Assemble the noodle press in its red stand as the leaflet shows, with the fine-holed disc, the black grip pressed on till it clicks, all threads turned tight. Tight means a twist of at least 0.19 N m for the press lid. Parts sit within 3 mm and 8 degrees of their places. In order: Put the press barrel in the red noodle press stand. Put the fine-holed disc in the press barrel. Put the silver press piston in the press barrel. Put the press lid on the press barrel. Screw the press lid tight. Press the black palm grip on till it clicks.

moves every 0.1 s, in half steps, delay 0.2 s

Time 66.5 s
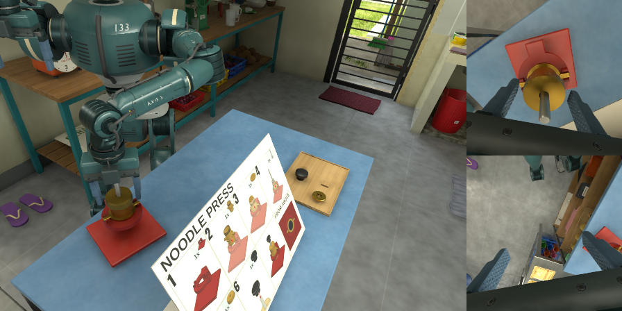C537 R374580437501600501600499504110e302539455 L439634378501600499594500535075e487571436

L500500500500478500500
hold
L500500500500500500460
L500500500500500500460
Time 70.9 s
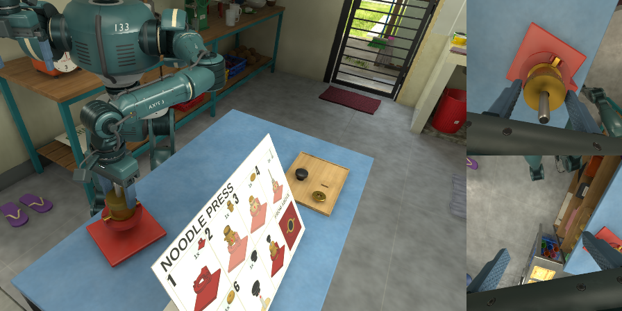C537 R374580437501600501600499504110e302539455 L439635378500600500414500551071e488576436

L499500497498438499500
L499500497500406500500
L500502500500394500500e496494499
L500502500500394500500
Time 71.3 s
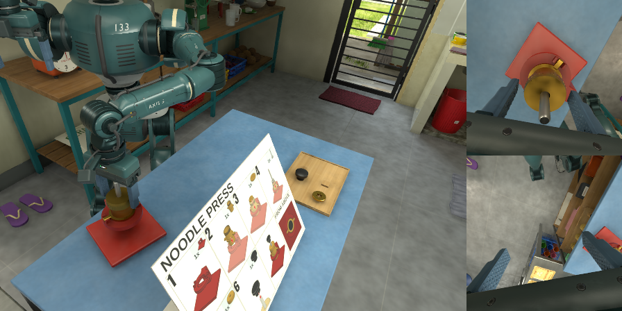C537 R374580437501600500600499504110e302539455 L439635378501600499406501533075e488576436

L500498500499394502500
L500498500499392502500
L500500500500392500500e498496499
L500502500500392500500
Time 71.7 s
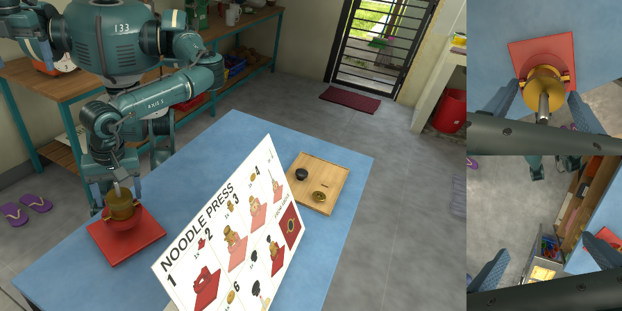C537 R374580437501600501600499504110e302539455 L439635378500600499409500458075e487575436

L500500500500392500500
L500500500500392500500e498498499
L500500500500394500500
L500500500500392500500e501492503
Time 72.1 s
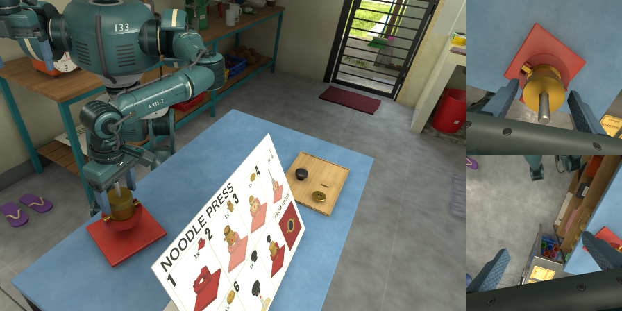C537 R374580437501600500600499504110e302539455 L439635378501600500475500403075e487575436

L500502500499392502500
L500498500499392502500
L500500500500392500500e501496503
L500500500500392500500
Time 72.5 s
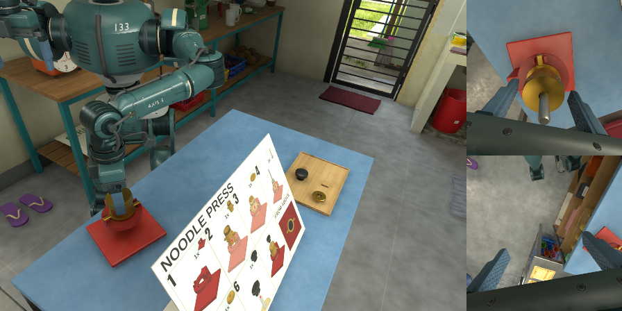C537 R374580437501600501600499504110e302539455 L439635378500600499543499410075e487574436

L500500500500392500500
L500500500500392500500e499492502
L500500500500394500500
L500498500499414502500
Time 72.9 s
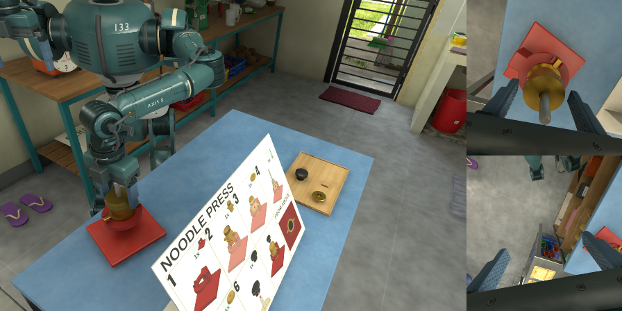C537 R374580437501600501600499504110e302539455 L439635378501600499594499466075e487574436

L500500500499454502500
L500502500500486500500
hold
L500500500500500500460
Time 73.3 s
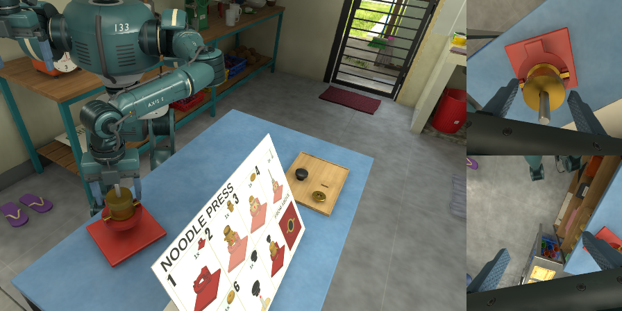C537 R374580437501600501600499504110e302539455 L439635378500600499597500524075e487573436

L500500500500500500460
L500500500500500500460
L500500500500502500460
L500500500500502500460
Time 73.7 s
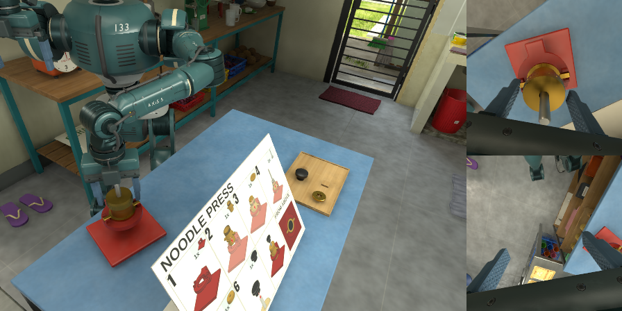C537 R374580437501600500600499504110e302539455 L439635378501600499597499526067e487573436

L500500500500500500490
L500500500500520500490
L500500500500562500490
L500500500500594500500e502502501
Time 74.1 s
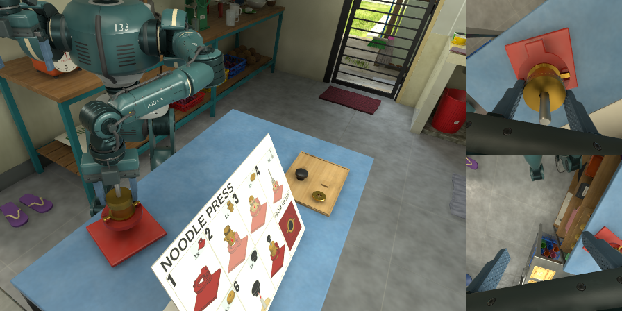C537 R374580437501600501600499504110e302539455 L439635378501600499597499525059e487573436

L500500500500606500500
L502500501501610498500
L502500501501610498500e500500500
L502500501501608498500
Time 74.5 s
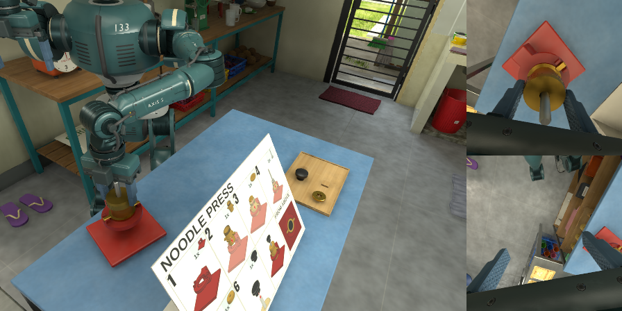C537 R374580437501600501600499504110e302539455 L439635378500600499591499458059e487574436

L502500501501608498500
L503500499501610498500e496498499
L503500499501610498500
L503500499501608498500
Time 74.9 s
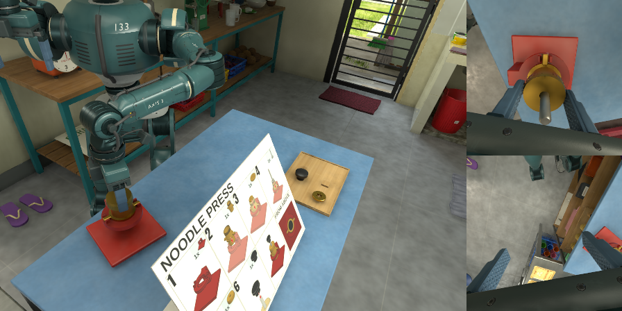C537 R374580437501600500600499504110e302538455 L439635378500600500543500410059e487575436

L503500499500608500500
L503500499500610500500e502502501
L503500499500610500500
L503500499499608497500
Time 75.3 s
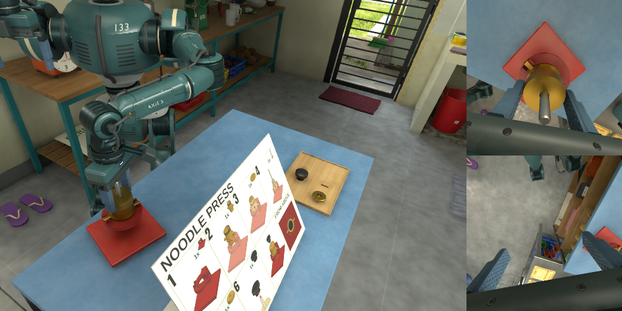C537 R374580437501600501600499504110e302539455 L439635378500600500465500406059e487575436

L503500499499610497500e500500500
L501500498501610498500
L501500498501608498500e496500499
L501500498501600498500
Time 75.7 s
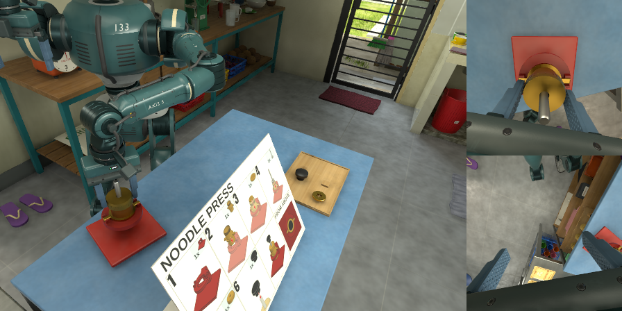C537 R374580437501600500600499504110e302538455 L439635378500600499405500470059e488576436

L501500498501586498500
L501500498498566499500e497496497
L501500498498546499500
L501500498498526499500
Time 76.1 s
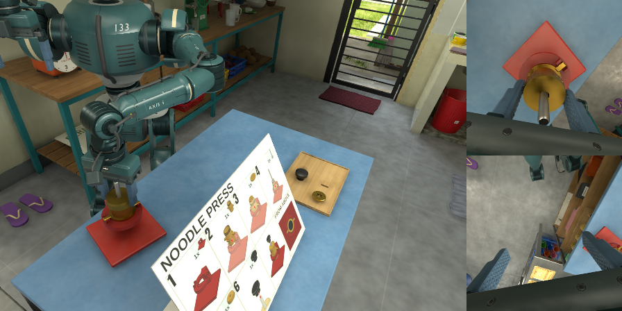C537 R374580437501600501600499504110e302539455 L439635378500600500405500530059e488577436

L501500498498512499500
hold
hold
L501500498501502498516
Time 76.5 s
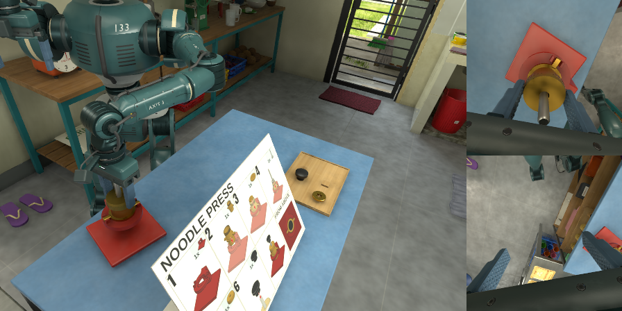C537 R374580437501600500600499504110e302539455 L439635378500600500413500550059e488576436

hold
hold
hold
hold
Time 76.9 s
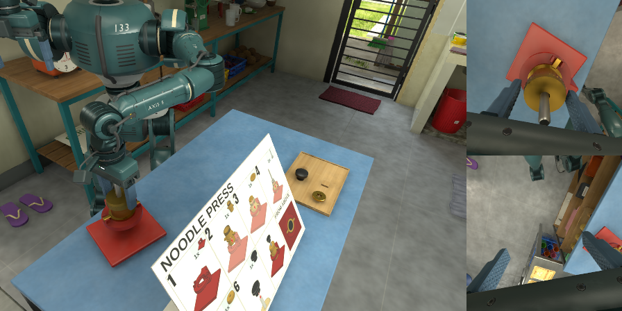C537 R374580437501600501600499504110e302539455 L439635378501600500414501550075e487576436

hold
L500492500
L500472500
L498446499
L498422499499496502500
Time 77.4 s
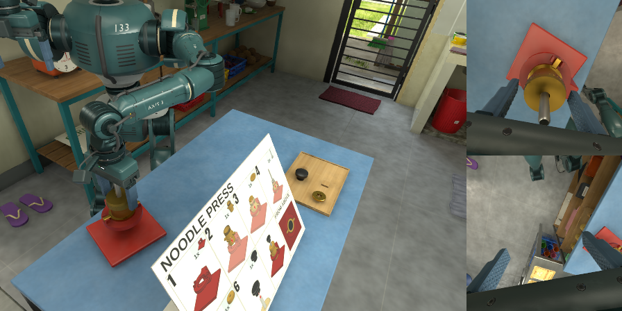C537 R374580437501600501600499504110e302539455 L439634378501600500414501551075e487575436

L516420508500490500500
L553444525500482500500e549466523
L583472539500476500500
L597488544500472500500
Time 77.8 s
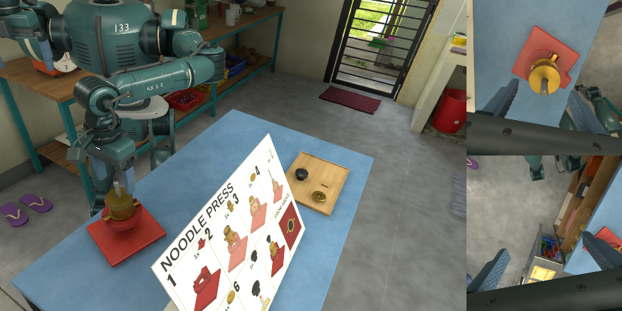C537 R374580437501600501600499504110e302539455 L440620378500600499412501548075e488570437

L596494546500472500500
L598496547500472500500
L598498547502474501500e573500561
L598498545503474499500
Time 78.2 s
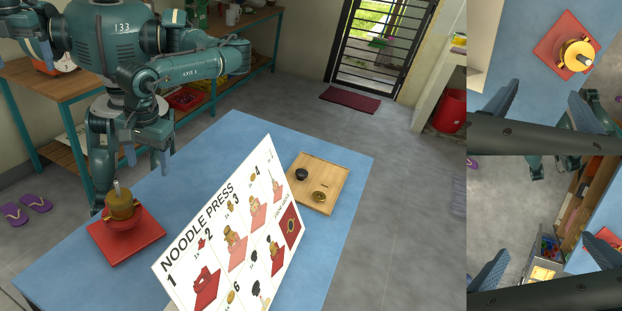C537 R374580437501600501600499504110e302539455 L459616387501600499405501530075e506568447

L598498545501474498500
L598498547501472498500
L600498548500472500500
L598498545502474501500
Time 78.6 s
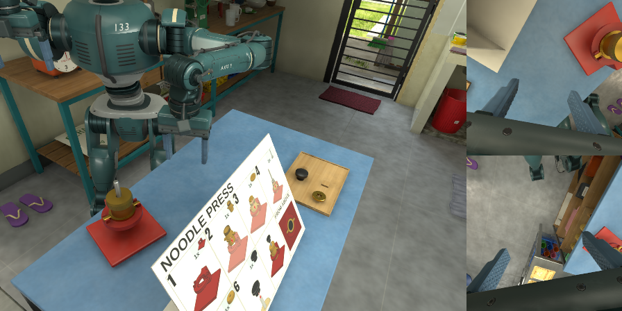C537 R374580437501600501600499504110e302539455 L480616397501600499401501511075e521568460

L598498545502474501500
L597500544501472498500e533506569
L597502544501472498500e529506569
L598504545500474500500e525510568
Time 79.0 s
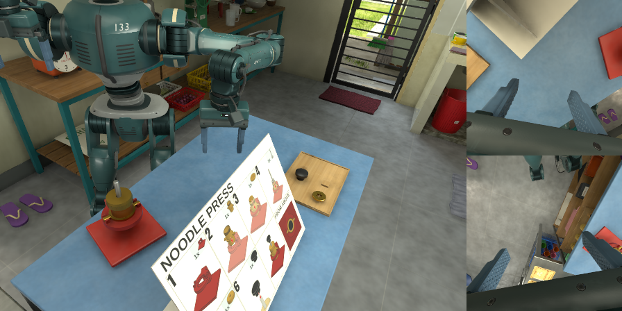C537 R374580437501600501600499504110e302539455 L501615406501600500400501491075e531571475

L598508545500474500482
L597512544501474498500
L597516544501472498500
L595522543500472500500
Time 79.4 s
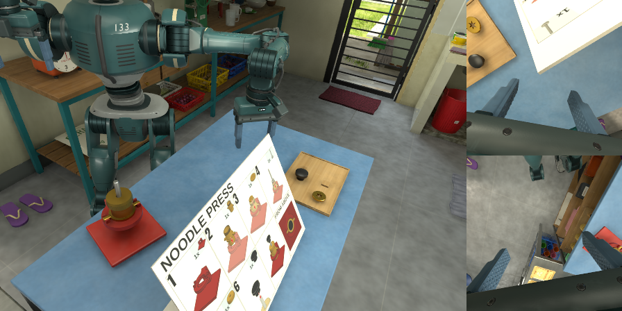C537 R374580437501600500600499504110e302539455 L522616416501600499404501471072e536573489

L594528545500472500500
L591536542500474500500
L587544541500474500500
L582556538500472500500
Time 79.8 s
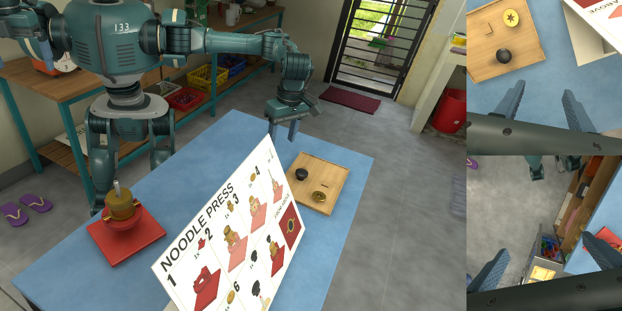C537 R374580437501600501600499504110e302539455 L545621426501600500413501450057e539577502

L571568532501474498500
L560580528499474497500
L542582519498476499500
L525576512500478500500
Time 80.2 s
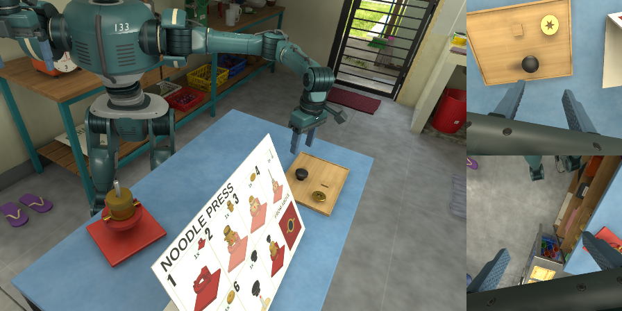C537 R374580437501600500600499504110e302539455 L560632433501600501423501436057e539579506

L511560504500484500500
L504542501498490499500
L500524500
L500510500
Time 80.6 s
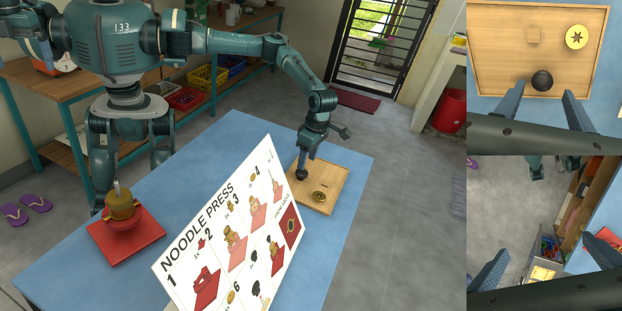C537 R374580437501600500600499504110e302539455 L566648436501600500434501425057e539580505

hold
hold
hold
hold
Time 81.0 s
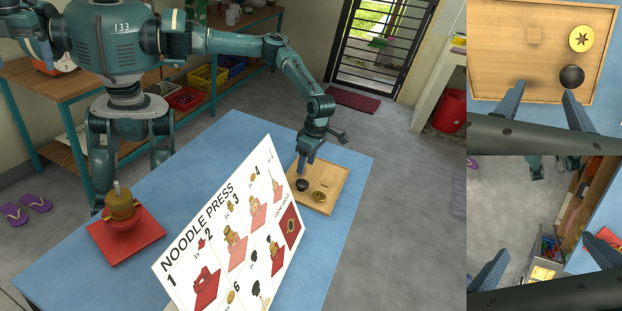C537 R374580437501600500600499504110e302539455 L566651436501600500435501424057e539580505

L496496483
L490494464502500501500
L488496448
L488500444e494496444
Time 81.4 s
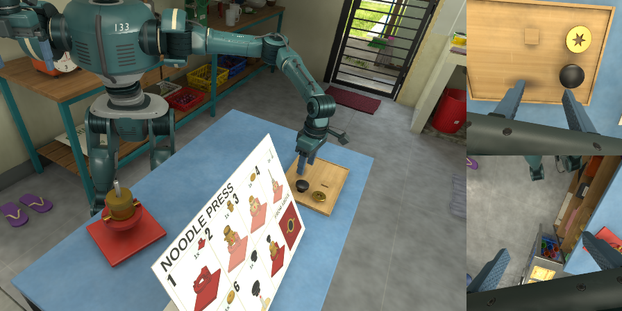C537 R374580437501600500600499504110e302539455 L566651434501600500435501424057e539580504

L489506457e493496457
L493510474e496500473
Le500502489
L500502496
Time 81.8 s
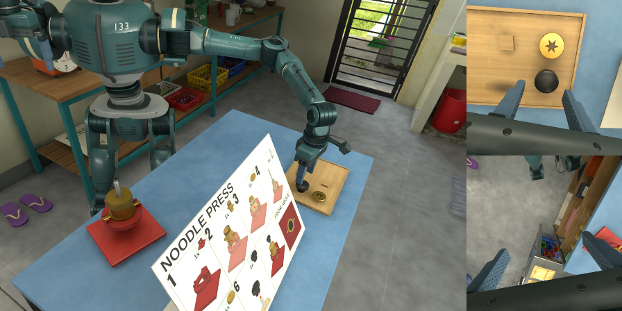C537 R374580437501600500600499504110e302538455 L563651424501600501435501424057e537580494

hold
hold
L500514500
L501526503
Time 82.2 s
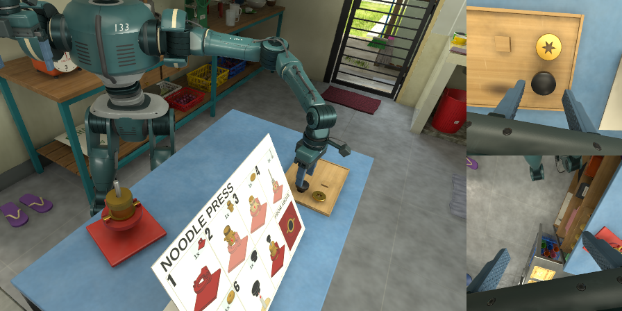C537 R374580437501600501600499504110e302539455 L563652423501600501435501424057e537580492

L501534503
L500532500
L500524500
L500516500
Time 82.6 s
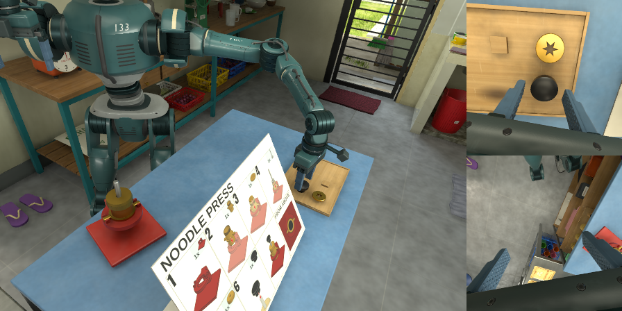C537 R374580437501600500600499504110e302539455 L563657424501600501435501424057e537581491

L500508500
hold
hold
L500500500500500500460
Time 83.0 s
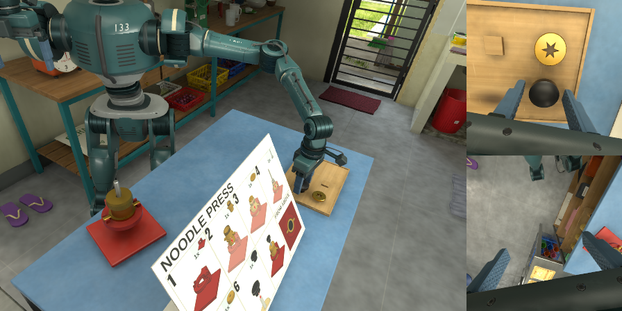C537 R374580437501600501600499504110e302539455 L563660424501600501435501424057e537582490

L500500500500500500460
L500500500500500500460
L500500500500500500460
L500500500500500500460
hold
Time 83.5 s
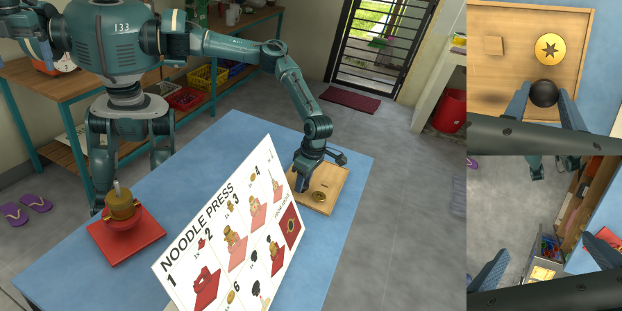C537 R374580437501600501600499504110e302539455 L563660424501600501435501424041e536582490

L500488500
L500468500
L496440500
L489414502
L478400500
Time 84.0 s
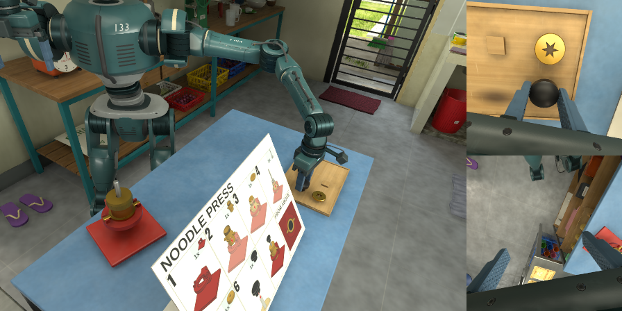C537 R374580437501600501600499504110e302539455 L563657424501600500435501424040e537581491

L466396500
L451400498
L439406497
L427418495
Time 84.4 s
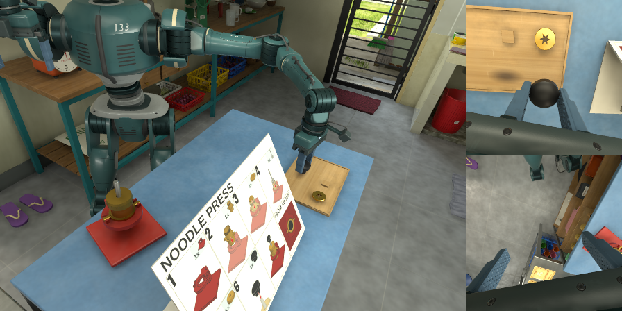C537 R374580437501600501600499504110e302539455 L559638424502600500435501424040e538578496

L416428491e496482488
L405440484e496480483
L400450482
L397462479
